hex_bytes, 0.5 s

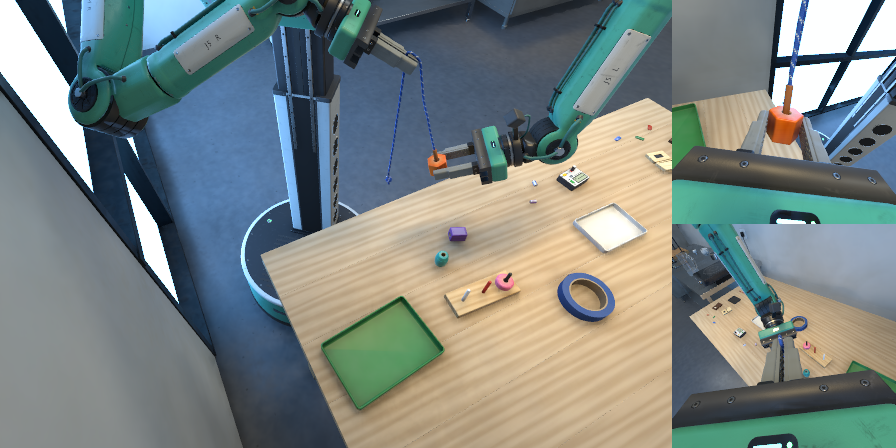R 115 332 566, 87 43 -23, -26 1 -97, 3. L 210 552 561, -93 36 5, 6 1 100, 39. Camera 816, 0 80 60, 100 0 0

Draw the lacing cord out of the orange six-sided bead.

A508176497BE7FD80FFFF800800800800800800BBB
